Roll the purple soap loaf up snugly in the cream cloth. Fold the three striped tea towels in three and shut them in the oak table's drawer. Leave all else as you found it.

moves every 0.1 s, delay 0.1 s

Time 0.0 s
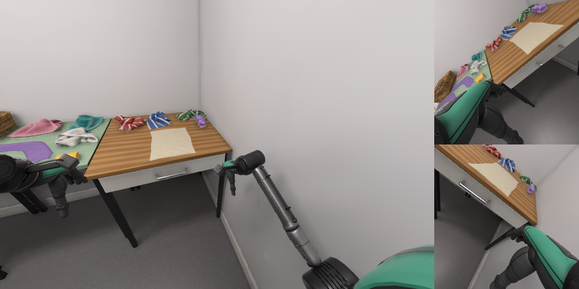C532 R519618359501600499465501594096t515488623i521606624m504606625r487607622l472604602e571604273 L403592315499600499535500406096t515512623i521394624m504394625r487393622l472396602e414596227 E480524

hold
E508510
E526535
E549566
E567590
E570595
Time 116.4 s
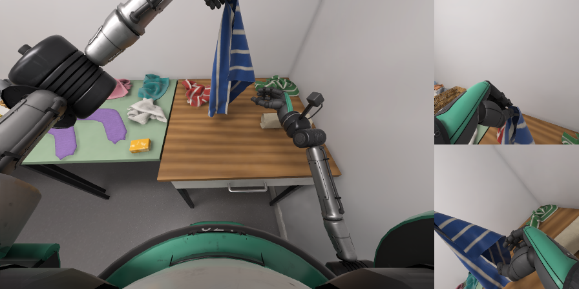C555 R537581358417511554554501584034t515522624i521570625m504571625r487570622l473572609e577602231 L505522381524576560568531434000t518459624i522446627m503450625r487453621l472451610e443533303 E500552

R488507510508494513500t500504499i500497499m500498499
R488507510508494513500t501510498i500494499m500496499
R489507511508495514500t500501500i500499500m500499500
R491507512507494514500t500507499i500498500m500498500
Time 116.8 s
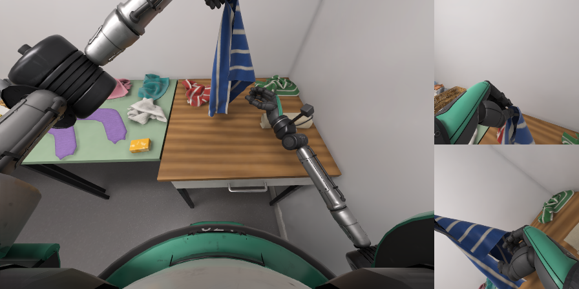C555 R531583362412489547547501588026t515527623i521567624m504569625r487570622l473572609e590596239 L505522381524576560568531434000t518459624i522446627m503450625r487453621l472451610e443533303 E500552

R492505513506493514500t499495502i500504501m500501501
R492503513506493513500
R489503512506493513500
R489503513506492514500t500497500
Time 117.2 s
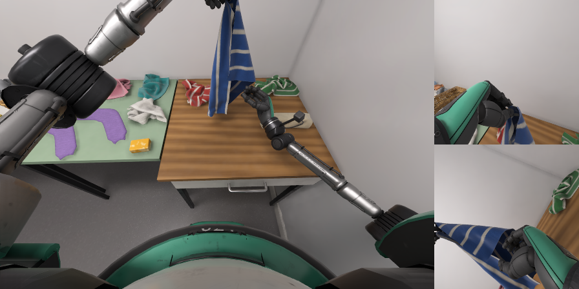C555 R528584367413468538539501592026t515527624i521568625m504569625r487570622l473572609e600586256 L505522381524576560568531434000t518459624i522446627m503450625r487453621l472451610e443533302 E500552

R488502512506492513500
R490496508504495508500
R492490504501498504500
R495485501
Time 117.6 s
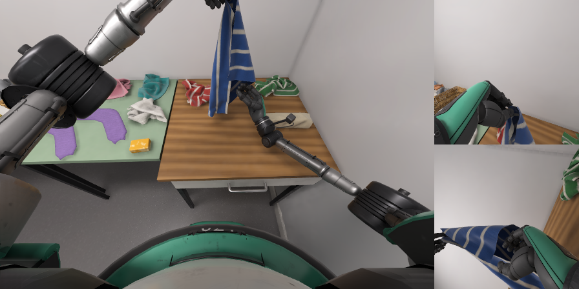C555 R524584371417451526530500595030t515524624i521569625m504569626r487570622l473572609e594585266 L505522381524576560568531434000t518459624i522446627m503450625r487453621l472451610e443533302 E500552

R495484500
R496485500
R495485501
R496488501
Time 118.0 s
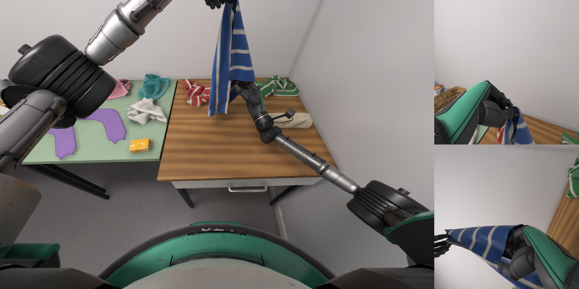C555 R521578371418450526530500595030t515524624i521569625m504569626r487570622l473572609e593585267 L505522381524576560568531434000t518459624i522446627m503450625r487453621l472451610e443533303 E500552

R497491501
R499495500
hold
hold
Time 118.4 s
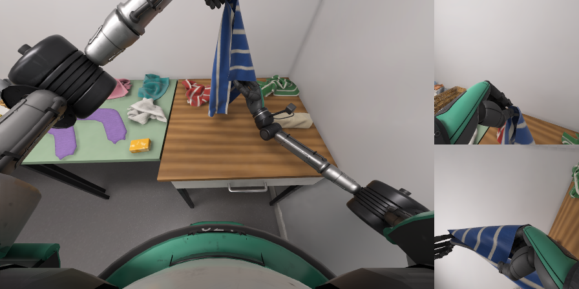C555 R520574372418450526530500595030t515524624i521569625m504569626r487570622l473572609e594585267 L505522381524576560568531434000t518459624i522446627m503450625r487453621l472451610e443533303 E500552

hold
R499499498
R499498496
R499497494
R498497492
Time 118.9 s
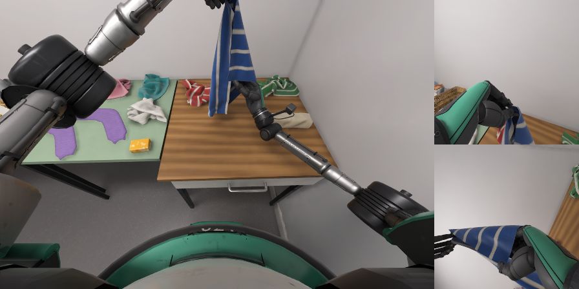C555 R520574371418450526530500595030t515524624i521569625m504569626r487570622l473572609e594585266 L505522381524576560568531434000t518459624i522446627m503450625r487453621l472451610e443533303 E500552

R498497491
R498497492
R497497493
R495498494
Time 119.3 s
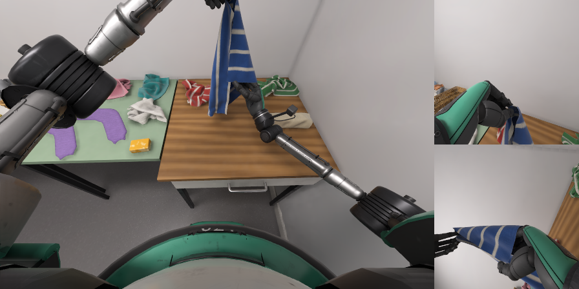C555 R519573368418450526530500595030t515524624i521569625m504569626r487570622l473572609e595586263 L505522381524576560568531434000t518459624i522446627m503450625r487453621l472451610e443533303 E500552

R493498495
R492499497
R491499498
R492499498
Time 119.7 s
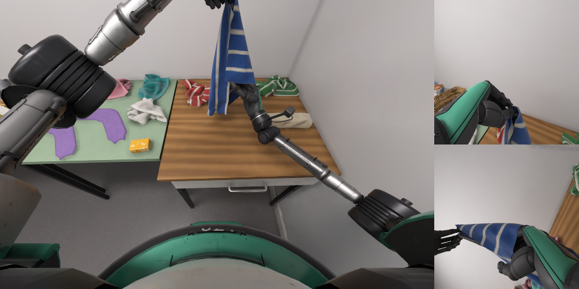C555 R516572366418450526530500595030t515524624i521569625m504569626r487570622l473572609e594587262 L505522381524576560568531434000t518459624i522446627m503450625r487453621l472451610e443533303 E500552

R493499498
R495500498
R497500499
hold
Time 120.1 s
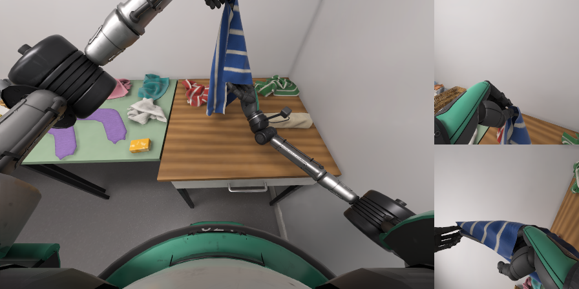C555 R514572365418450526530500595030t515524624i521569625m504569626r487570622l473572609e592588262 L505522381524576560568531434000t518459624i522446627m503450625r487453621l472451610e443533303 E500552

hold
hold
hold
hold
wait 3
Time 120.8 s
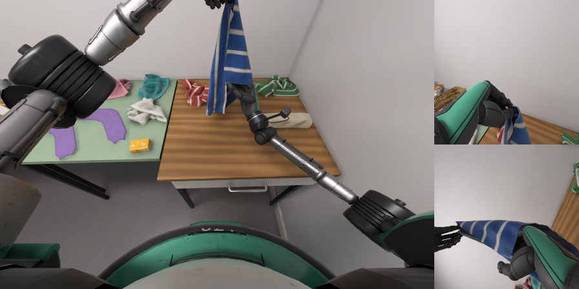C555 R514572365418450526530500595030t515524624i521569625m504569626r487570622l473572609e592588262 L505522381524576560568531434000t518459624i522446627m503450625r487453621l472451610e443533303 E500552

hold
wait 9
R500499500t500504500i500497500m500496500r500496500l500497500
R499499501t500505500i500495500m500494500r500494500l500495500
R499499502t500505500r500494500l500495500
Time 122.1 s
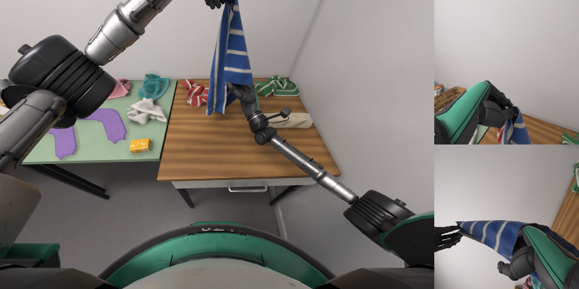C555 R514572365418450526530500595029t515525624i521569625m504568626r487569622l473571609e592588262 L505522381524576560568531434000t518459624i522446627m503450625r487453621l472451610e443533303 E500552

R499499503t500505500i500495500m500494500r500494500l500495500
R499499503t500504500i500495500m500494500r500494500l500495500
R499499503t500504500i500495500m500494500r500494500l500495500
R500499503t500504500i500495500m500494499r500494499l500495500
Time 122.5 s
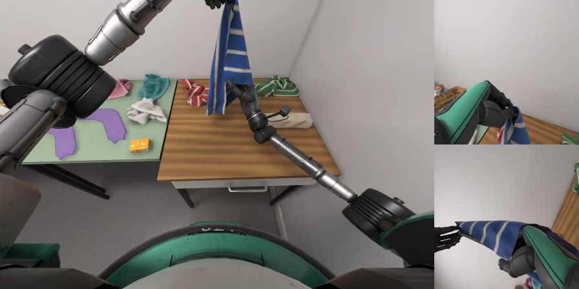C555 R513572366418450526530500595015t515531624i521562625m504561626r487562622l473565609e591588263 L505522381524576560568531434000t518459624i522446627m503450625r487453621l472451610e443533303 E500552

R500499504t500504500i500495500m500494499r500494499l500495500
Rt500504500i500495500m500494500r500494500l500495500
R499499502t500505500i500495500m500495500r500495500l500495500
Rt500505500i500494500m500495500r500495500l500495500
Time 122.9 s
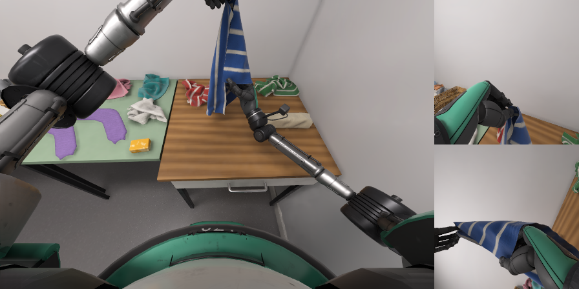C555 R513572368418450526530500595004t515535624i521556626m504553625r487554621l473559609e591588264 L505522381524576560568531434000t518459624i522446627m503450625r487453621l472451610e443533303 E500552

Rt500505500i500494500m500495500r500494500l500495500
Rt500505500i500494499l500495500
Rt500507499i500494498l500495500
Rt500507499i500496499
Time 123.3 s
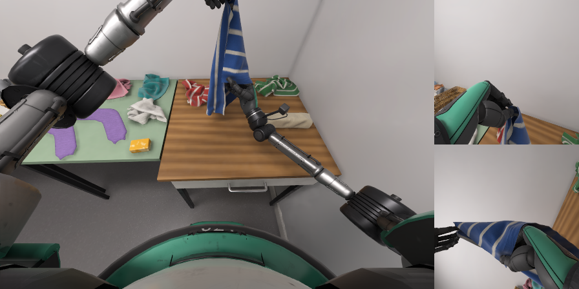C555 R513572368418450526530500595000t515538625i521552626m504549626r487548622l472553609e591588264 L505522381524576560568531434000t518459624i522446627m503450625r487453621l472451610e443533303 E500552

Rt502520493i499488496m501494497
Rt504534483i497480491m501489494
Rt506543474i496474487m502486492
hold
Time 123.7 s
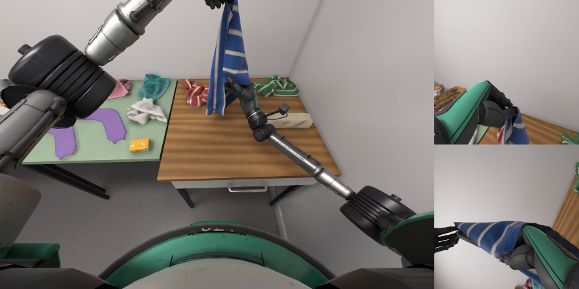C555 R513572368418450526530500595000t515541625i523551626m503549626r487547622l473549609e591588264 L505522381524576560568531434000t518459624i522446627m503450625r487453621l472451610e443533303 E500552

hold
Rt506539476
hold
hold
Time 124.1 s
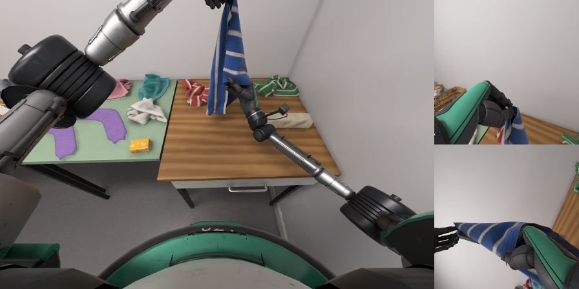C555 R513572368418450526530500595000t514544624i522551626m503547626r487547622l473549609e591588264 L505522381524576560568531434000t518459624i522446627m503450625r487453621l472451610e443533303 E500552

hold
hold
hold
hold
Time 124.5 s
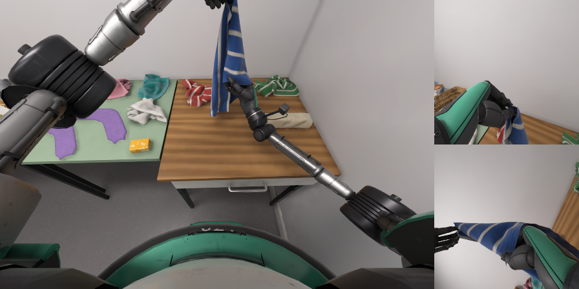C555 R513572368418450526530500595000t514544624i522551626m503547626r487547622l473549609e591588264 L505522381524576560568531434000t518459624i522446627m503450625r487453621l472451610e443533303 E500552

hold
hold
hold
hold
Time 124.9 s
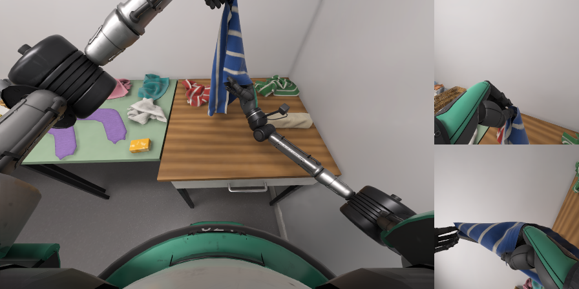C555 R513572368418450526530500595000t514544624i522551626m503547626r487547622l473549609e591588264 L505522381524576560568531434000t518459624i522446627m503450625r487453621l472451610e443533303 E500552

hold
hold
hold
hold
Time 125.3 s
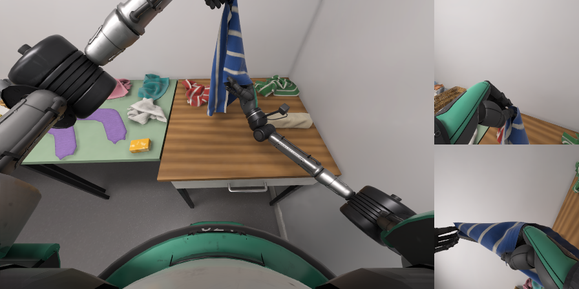C555 R513572368418450526530500595000t514544624i522551626m503547626r487547622l473549609e591588264 L505522381524576560568531434000t518459624i522446627m503450625r487453621l472451610e443533303 E500552

hold
hold
hold
hold
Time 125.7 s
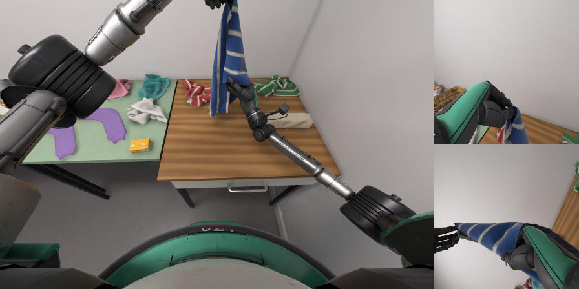C555 R513572368418450526530500595000t514544624i522551626m503547626r487547622l473549609e591588264 L505522381524576560568531434000t518459624i522446627m503450625r487453621l472451610e443533303 E500552

hold
hold
hold
hold
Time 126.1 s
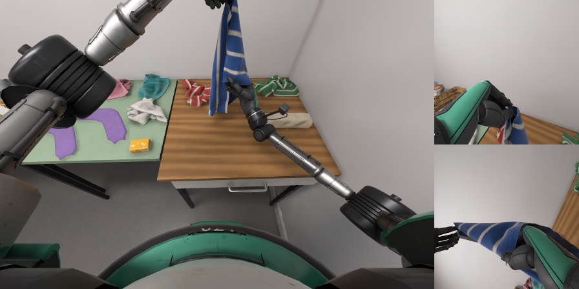C555 R513572368418450526530500595000t514544624i522551626m503547626r487547622l473549609e591588264 L505522381524576560568531434000t518459624i522446627m503450625r487453621l472451610e443533303 E500552

hold
hold
hold
hold
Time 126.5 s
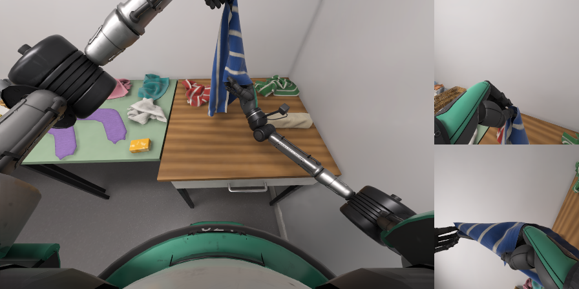C555 R513572368418450526530500595000t514544624i522551626m503547626r487547622l473549609e591588264 L505522381524576560568531434000t518459624i522446627m503450625r487453621l472451610e443533303 E500552

hold
hold
hold
hold
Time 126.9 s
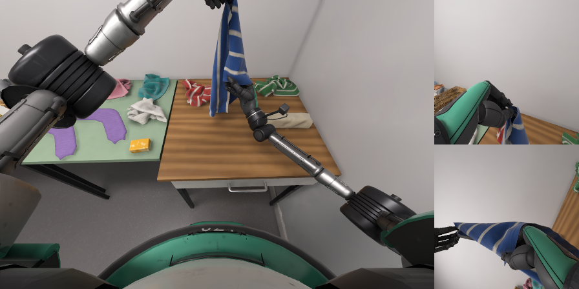C555 R513572368418450526530500595000t514544624i522551626m503547626r487547622l473549609e591588264 L505522381524576560568531434000t518459624i522446627m503450625r487453621l472451610e443533303 E500552

hold
hold
hold
hold
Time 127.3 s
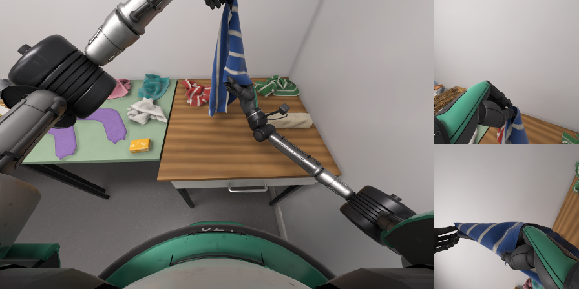C555 R513572368418450526530500595000t514544624i522551626m503547626r487547622l473549609e591588264 L505522381524576560568531434000t518459624i522446627m503450625r487453621l472451610e443533303 E500552

hold
hold
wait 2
R504498498499502497500 L499500500500502500500
R507497496497505495500e505503487 L497501500499504500500
